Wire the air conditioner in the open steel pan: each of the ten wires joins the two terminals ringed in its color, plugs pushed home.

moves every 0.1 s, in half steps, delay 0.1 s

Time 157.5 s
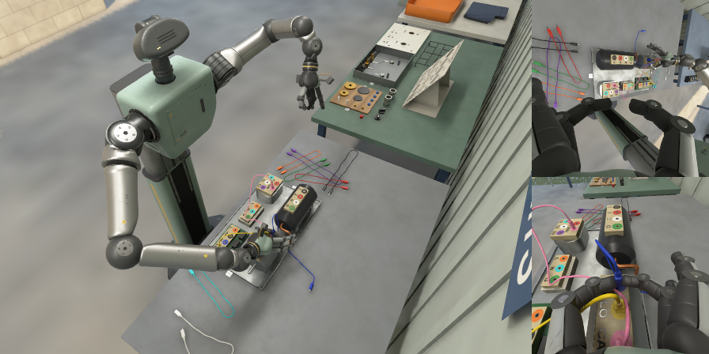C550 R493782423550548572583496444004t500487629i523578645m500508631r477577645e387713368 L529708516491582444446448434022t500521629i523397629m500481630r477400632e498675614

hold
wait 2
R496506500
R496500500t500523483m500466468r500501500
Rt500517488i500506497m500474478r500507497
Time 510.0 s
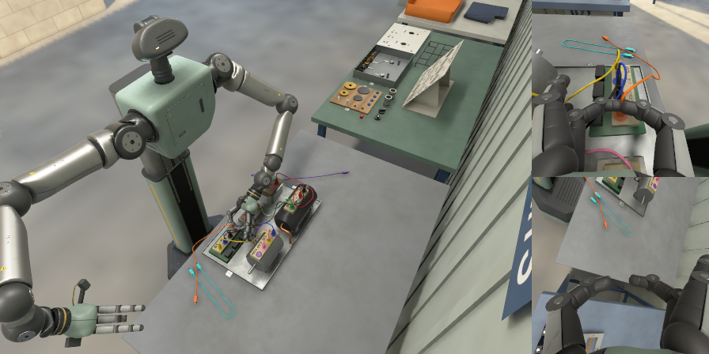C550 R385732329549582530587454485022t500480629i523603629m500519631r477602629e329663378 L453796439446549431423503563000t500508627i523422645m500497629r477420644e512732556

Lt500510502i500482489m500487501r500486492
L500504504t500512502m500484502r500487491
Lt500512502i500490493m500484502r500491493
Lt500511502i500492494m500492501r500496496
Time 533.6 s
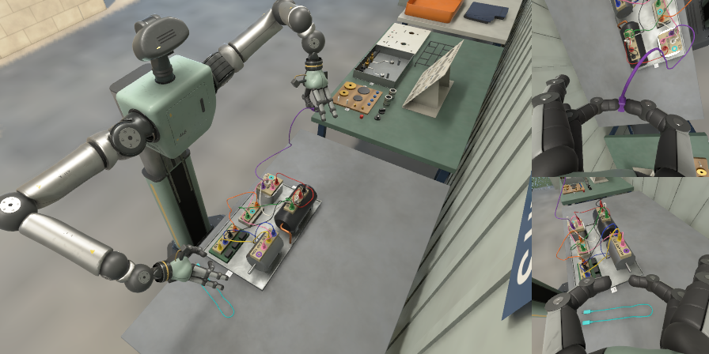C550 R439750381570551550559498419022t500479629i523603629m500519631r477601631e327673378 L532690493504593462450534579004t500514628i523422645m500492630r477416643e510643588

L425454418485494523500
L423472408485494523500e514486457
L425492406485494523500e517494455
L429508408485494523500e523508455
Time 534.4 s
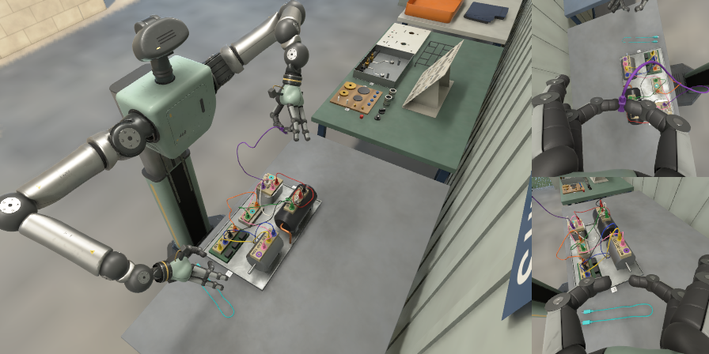C550 R439750381570551550559498419022t500479629i523603629m500519631r477601631e327673378 L500686452478580444431528567004t500514628i523422645m500492630r477416643e519644566

L466598430487494523500e535564454
L468600430487494521500e533568448
L466604430487494521500e529572440
L468604430489494521500e525576438
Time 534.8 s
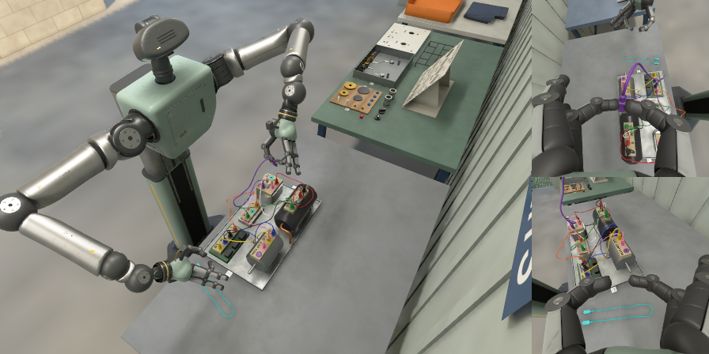C550 R439750381570551550559498419022t500479629i523603629m500519631r477601631e327673378 L493707435468571437425522562004t500514628i523422645m500492630r477416643e526657555

L468602430489494519500e518580433
L468602430489496519500e512584431
L468602430491496517500e506584430
L468604430491496517500e500588428
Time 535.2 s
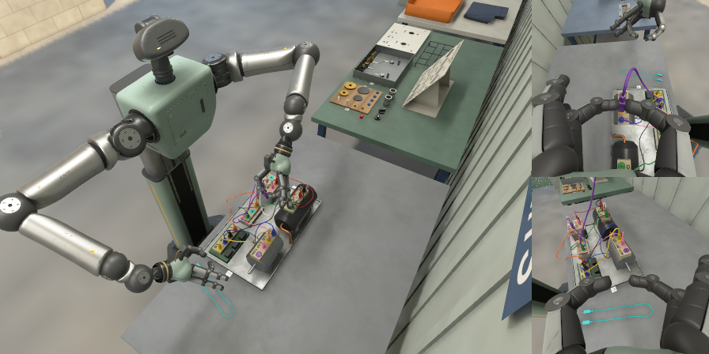C550 R439750381570551550559498419022t500479629i523603629m500519631r477601631e327673378 L487725421461562432421515559004t500514628i523422645m500492630r477416643e529669544

L468602432491496515500e492588428
L468604434493496514500e484588431
L473604443495498512500e476588437
L477602453494498508500e473580447
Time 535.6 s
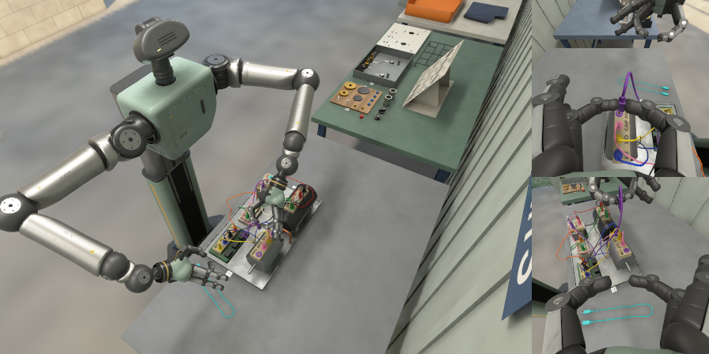C550 R439750381570551550559498419022t500479629i523603629m500519631r477601631e326673378 L479749403454552428418507557004t500514628i523422645m500492630r477416643e526692525

L486596473496498504500e474572461
L493582490498498502500e479558475
L498560500t500489493i500501500m500518488e485538487
L500544504t500493496i500502501m500512493r500496498e489526491
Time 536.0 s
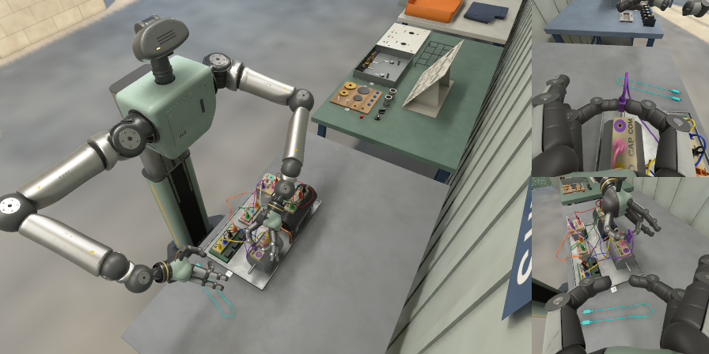C550 R439750381570551550559498419022t500479629i523603629m500519631r477601631e327673378 L477766397453549427418504556004t500514628i523422645m500492630r477416643e523702520

L500522504t500495497m500509495e494514494
Le498504496
hold
Li500499499
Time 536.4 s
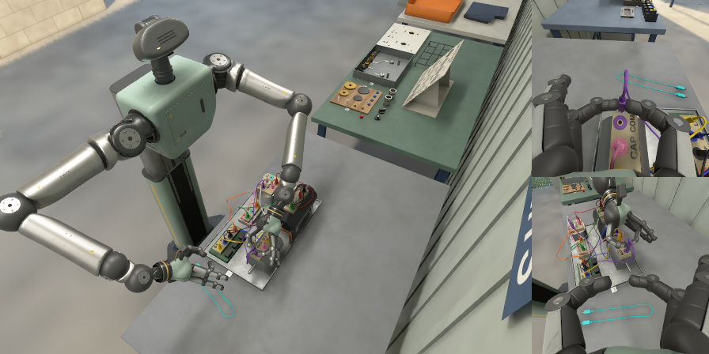C550 R439750381570551550559498419022t500479629i523603629m500519631r477601631e327673378 L477772397453549426417505556005t500514628i523424646m500492630r477413641e522706519

hold
hold
L500498504
L502496506
hold
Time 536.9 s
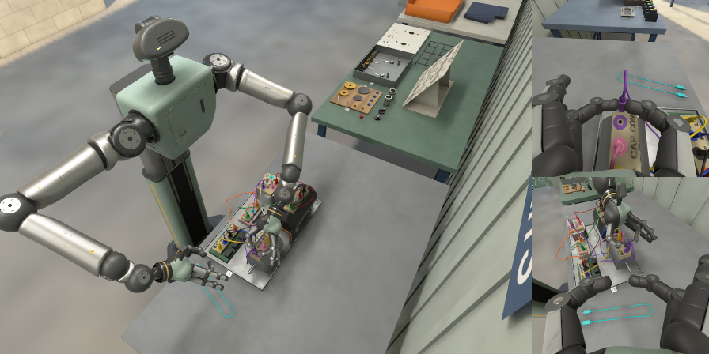C550 R439750381570551550559498419022t500479629i523603629m500519631r477601631e327673378 L477772397453549426417505556005t500514628i523423645m500492630r477412641e522706519

hold
hold
L505504510498500504500t500493497i500499500m500511494
L509508518496500506500t500491494m500515490
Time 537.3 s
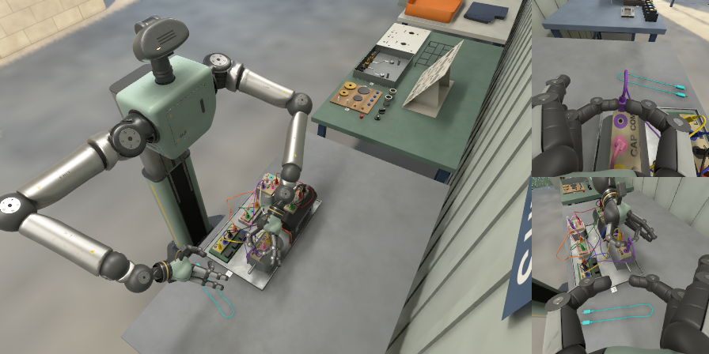C550 R439750381570551550559498419022t500479629i523603629m500519631r477601631e327673378 L477772397453548426417504556005t500514628i523422645m500492630r477412641e522706520

L511514517496500506500t500490494
L507514510t500489494m500517489
L502514506i500501500
L498510502
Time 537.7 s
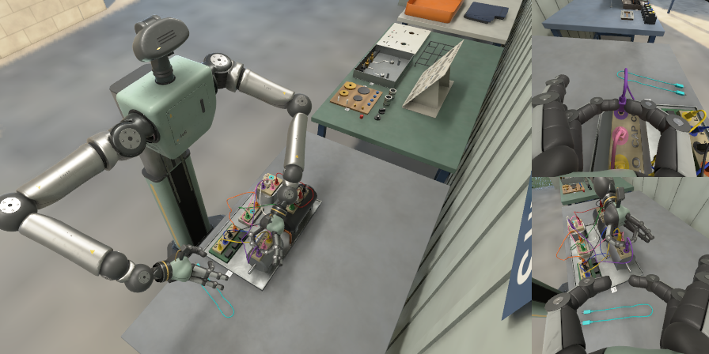C550 R439750381570551550559498419022t500479629i523603629m500519631r477601631e327673378 L479775400451546426417503556005t500514628i523422645m500492630r477412641e522708523

L498510502
L500512504t500487492m500520486
L502516504t500485490m500523483
L500522504t500483489m500526480
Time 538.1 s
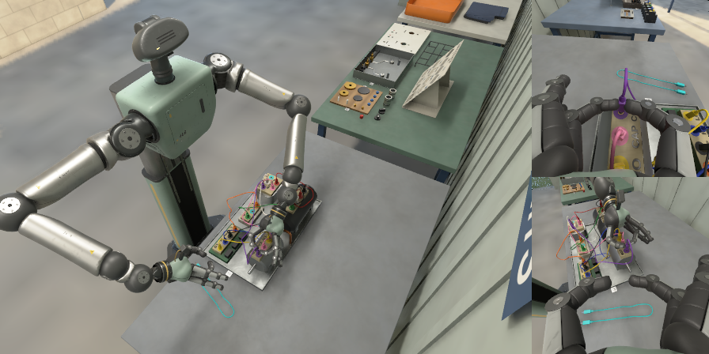C550 R439750381570551550559498419022t500479629i523603629m500519631r477601631e327673378 L479777399452546426417503556004t500514628i523423645m500492630r477412641e521710522

Lt500481487m500529476
L500516504t500479485m500531473
Lt500478484m500532471
hold
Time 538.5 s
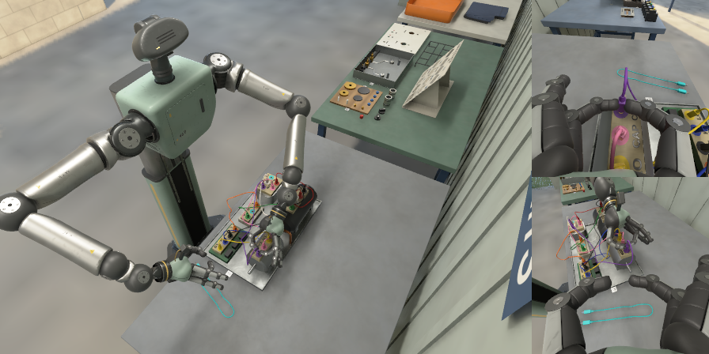C550 R439750381570551550559498419022t500479629i523603629m500519631r477601631e327673378 L479777399452547426417503556004t500513628i523423645m500491630r477412641e521710522

L500514504t500480485m500531473
L500506504t500482487m500528477
L500496504t500483489m500526480
L496496506t500484490m500525481e500498502
L492496508t500485490m500524482
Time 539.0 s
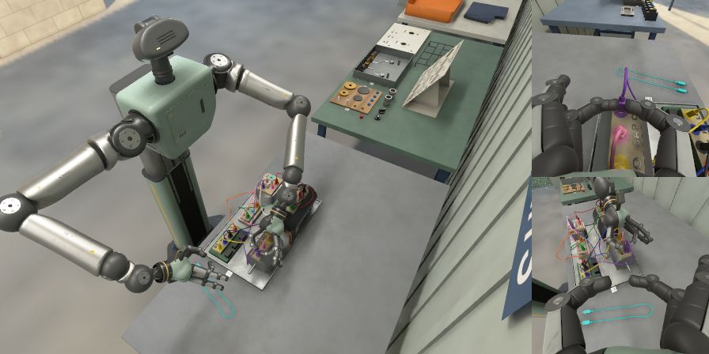C550 R439750380570551550559498419022t500479629i523603629m500519631r477601631e327673378 L479777400452547426417503556004t500513628i523423645m500491630r477412641e521709522

L492496508t500488493i500501501m500520487r500501500
Lt500489493m500519487
L492496506t500488492m500521485r500501501
Lt500487491m500523483r500504502
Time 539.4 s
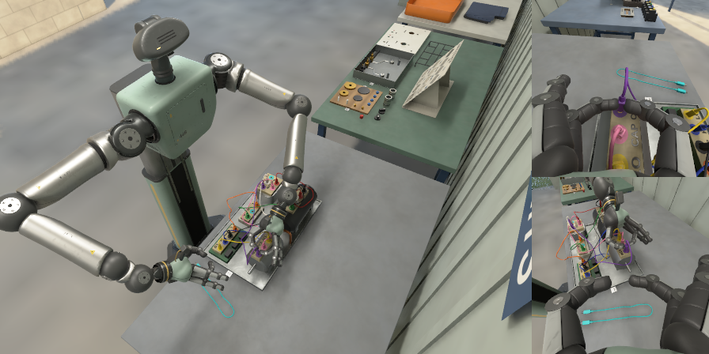C550 R439750381570551550559498419022t500479629i523603629m500519631r477601631e327673378 L479777400452547426417503556004t500513629i523423646m500491631r477413641e521709522

Lt500485489i500499499m500526480r500503502
L498500502t500480484m500532471r500501500
L500504500t500479484m500532470r500501500
L500512502t500478483i500499500m500533469
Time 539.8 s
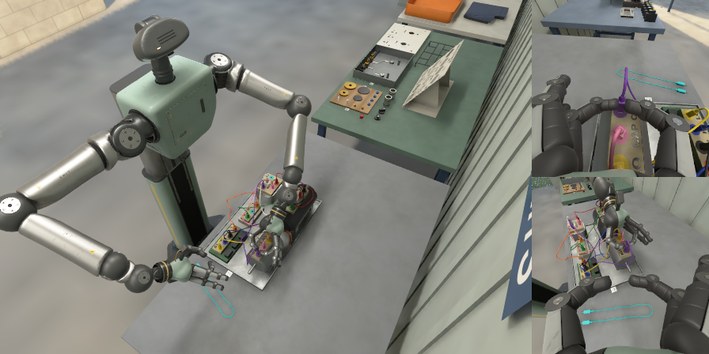C550 R439750381570551550559498419022t500479629i523603629m500519631r477601631e327673378 L479777400452546426417503556004t500513628i523423645m500491631r477416643e521709522

L500522502r500503501
L500526502t500478484r500504502
L502528504
Lt500478483m500533470r500504502
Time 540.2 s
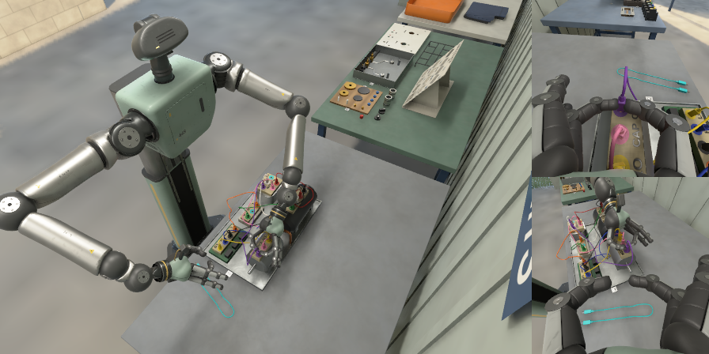C550 R439750381570551550559498419022t500479629i523603629m500519631r477601631e327673378 L479779400452547426417503556004t500513629i523422645m500491630r477419644e521710521

hold
hold
L500508502
L500500502t500483488m500527479
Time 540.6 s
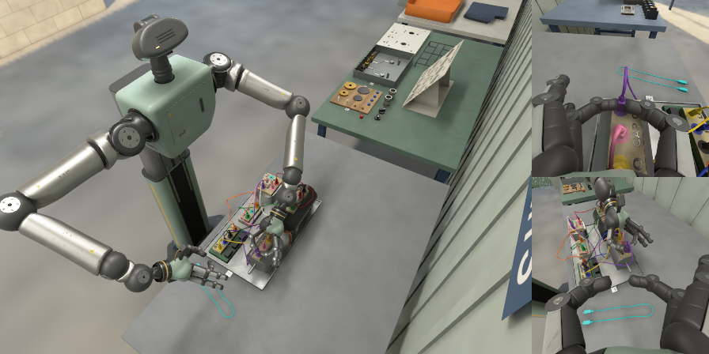C550 R439750381570551550559498419022t500479629i523603629m500519631r477601631e327673378 L479779400452547426417503556004t500513629i523422645m500491630r477422645e520710521

L500498502t500494496m500511494
Lt500501500m500501500
Lm500499500
Lt500501500
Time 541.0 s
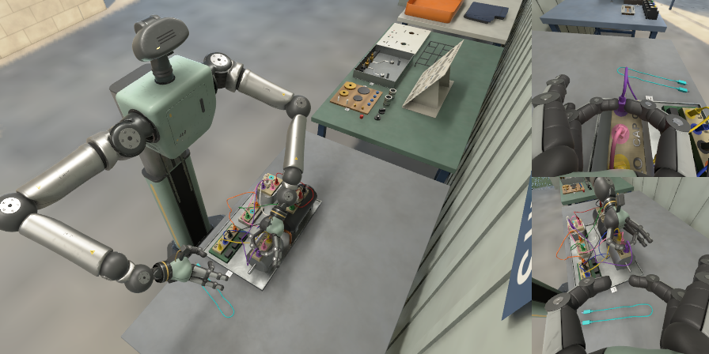C550 R439750381570551550559498419022t500479629i523603629m500519631r477601631e327673378 L479778400452547426417503555007t500515629i523422645m500490631r477422645e521710522

Lt500501500m500499500
Lt500503500m500498500
Lt500506500i500492496m500493500r500492496
Li500486492m500493499r500486492
Lt500502500i500481488m500496499r500483489
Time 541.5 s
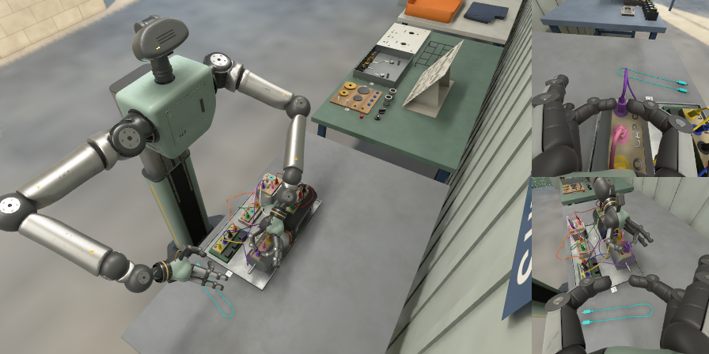C550 R439750381570551550559498419022t500479629i523603629m500519631r477601631e327673378 L479778399452547426417503556014t500518629i523418643m500486631r477419644e521710522

L500498504t500499500m500499500r500487491
L498482502t500498500i500489492r500489492
L498466498i500493495e506484500
L498472500r500495496e506484498
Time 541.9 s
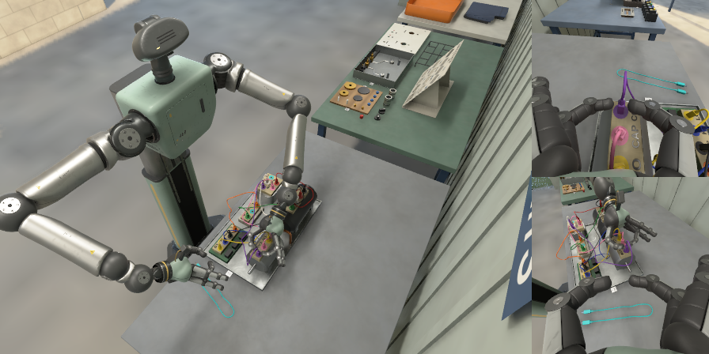C550 R439750381570551550559498419022t500479629i523603629m500519631r477601631e327673378 L479775399452546426417503556017t500518629i523399631m500484631r477401632e521708522

Li500498498r500496497
hold
Lt500499500m500502500
L500498502t500495500m500505500
Lm500505500
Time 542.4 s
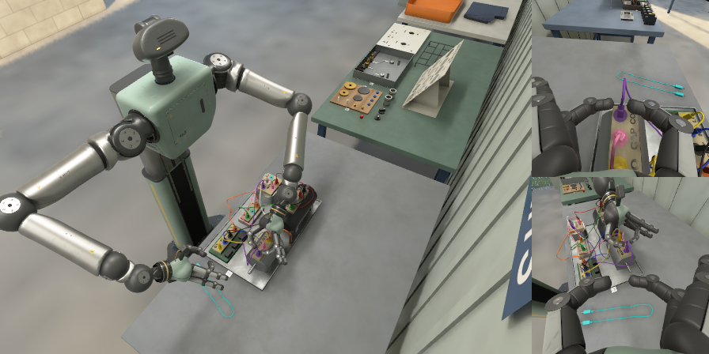C550 R439750381570551550559498419022t500479629i523603629m500519631r477601631e327673378 L478774399451546426417503556016t500518629i523400632m500484631r477397629e522707522

Lm500505500
Lt500496500m500505500
Lm500505500
Lt500496500m500505500
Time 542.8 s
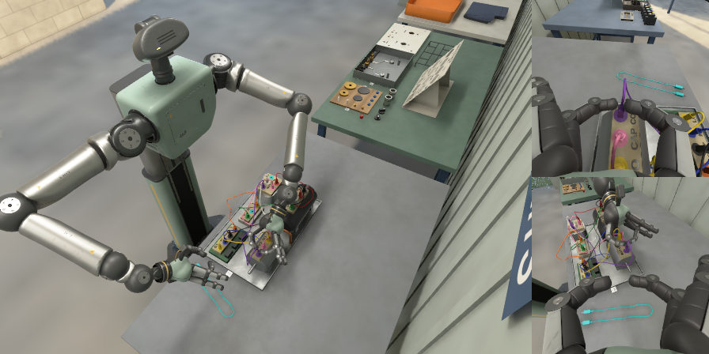C550 R439750381570551550559498419022t500479629i523603629m500519631r477601631e327673378 L478773399451546426417503556006t500513629i523400632m500490631r477397629e522707522

Lt500496500m500505500
Lt500496500m500505500
L500504502t500495499m500506499
L500510502t500499499m500502499
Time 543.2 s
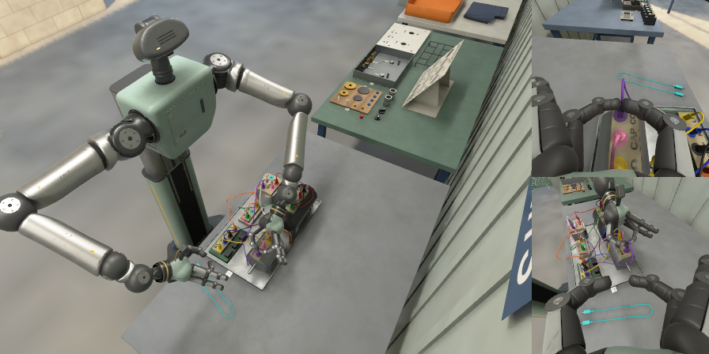C550 R439750381570551550559498419022t500479629i523603629m500519631r477601631e327673378 L478773399451546426417503556000t500510630i523400632m500494632r477397629e522707522

L500514502t500491494i500499499m500515490r500502502
L500518504t500483487i500502501m500526478r500505504
L500522504t500478482i500505504m500531468r500508506
L500526504t500480484i500506504m500530471r500507505
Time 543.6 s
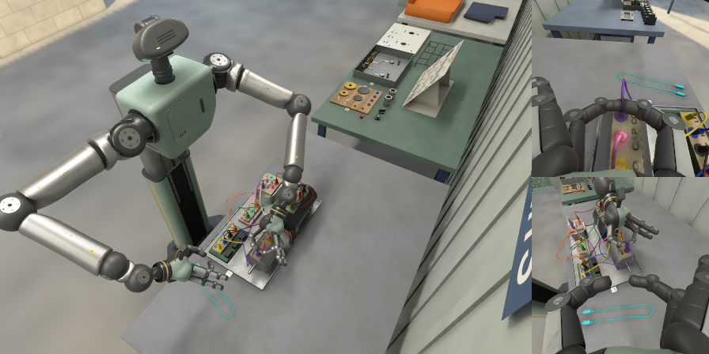C550 R439750381570551550559498419022t500479629i523603629m500519631r477601631e327673378 L478775399451545425417503556000t500508627i523403634m500498629r477401632e521709522

L500530506i500504503r500506505
L502536506i500503502m500530473r500507504
Lr500507504
L502536506r500507504
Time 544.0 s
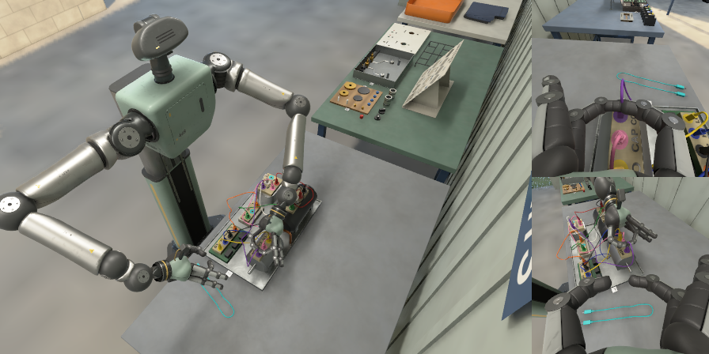C550 R439750381570551550559498419022t500479629i523603629m500519631r477601631e327673378 L478775399451544425417504556000t500508627i523411640m500497628r477407637e521710521

Li500499499r500507504
Lr500507504
L502532506r500507504
L502518506r500506503
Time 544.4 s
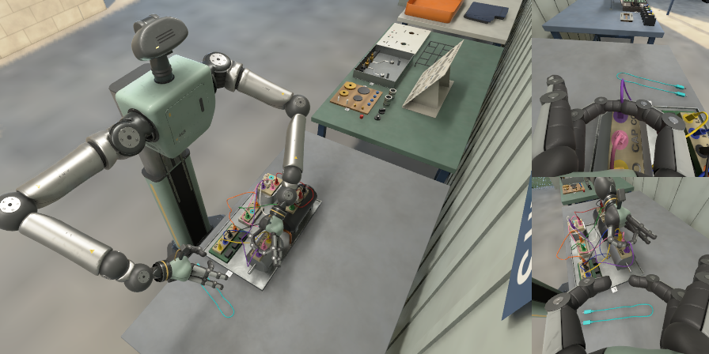C550 R439750381570551550559498419022t500479629i523603629m500519631r477601631e327673378 L478775399451545425417503556000t500508627i523415643m500497628r477417643e521709521

L502504506t500481486m500529474
L502500506t500487491i500492495m500521483r500496498
Lt500500498i500485490m500502496r500486492
Lt500510502i500487491m500487501r500482489
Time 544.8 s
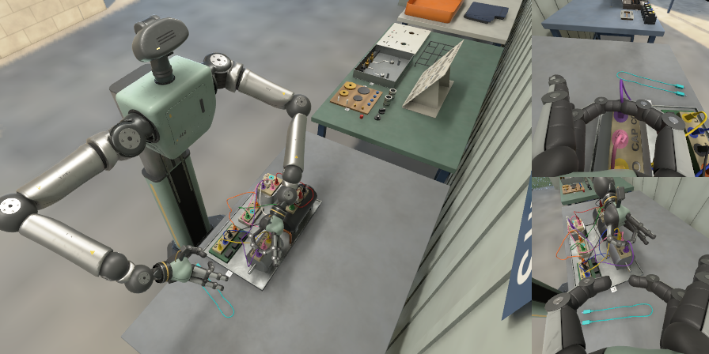C550 R439750380570551550559498419022t500479629i523603629m500519631r477601631e327673378 L478775399451546426417503556000t500508627i523415643m500497629r477421645e521709522

Lt500512503i500487489m500484502r500484489
L500504504t500512503i500492493m500484503r500488491
Lt500509502m500492502r500492494
Lt500503500m500498500
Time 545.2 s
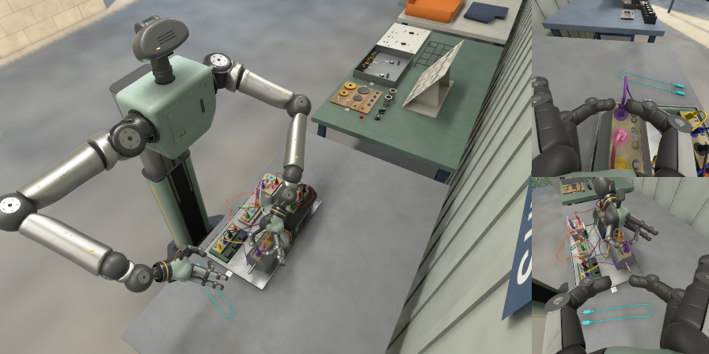C550 R439750381570551550559498419022t500479629i523603629m500519631r477601631e327673378 L479775399451546426417503556019t500519629i523399631m500482630r477401632e521709522

R498500504498496498500 L498496504m500501500
R490508509495478486500 L500480506i500499499m500501500e504486500
R487516513491460475500 L504462508e510474505
R487520513488454471500 L513454519e515472521
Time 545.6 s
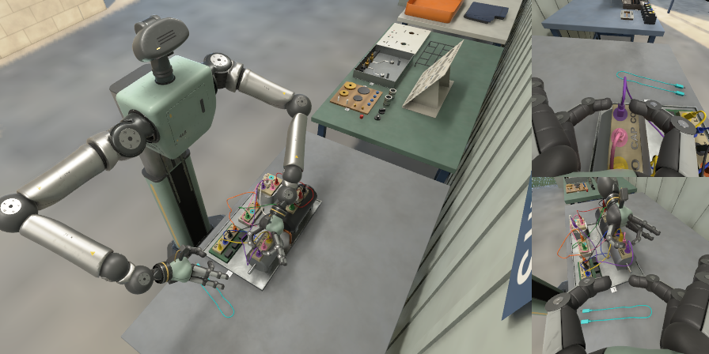C550 R438751382568548556567492426022t500479629i523603629m500519631r477601631e329676376 L479772399452546425417503556021t500521629i523398629m500482631r477397629e522706523

R487518513488454469500 L520452533e518472537
R487514513490458471500 L531448546e521466547
R489512513490460471500 L533446556e521460555
R491512513490464471500 L536440562e520454563
